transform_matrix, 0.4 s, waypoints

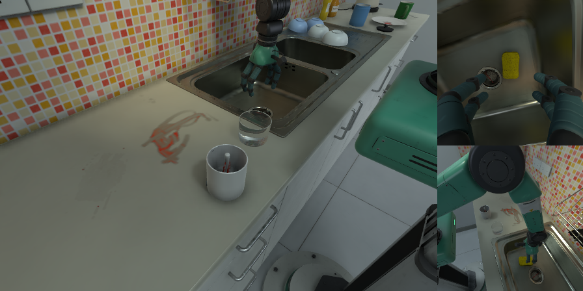R 528 -138 862, 2 -1 -100, 28 96 0, 82, tips 18 -49 147, 18 49 147, -18 49 147, -18 -50 147. Camera 139 531 1262, 48 -57 -67, -75 -66 2
matrix: -0.960 0.278 0.024 0.528 0.278 0.961 -0.010 -0.138 -0.026 -0.003 -1.000 0.862; gripper: 0.082; thumb: 0.018 -0.049 0.147; index: 0.018 0.049 0.147; middle: -0.018 0.049 0.147; ring: -0.018 -0.050 0.147

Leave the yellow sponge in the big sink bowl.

matrix: -0.963 0.271 0.017 0.525 0.271 0.963 -0.001 -0.138 -0.016 0.003 -1.000 0.895; index: 0.018 0.049 0.146; ring: -0.018 -0.049 0.147
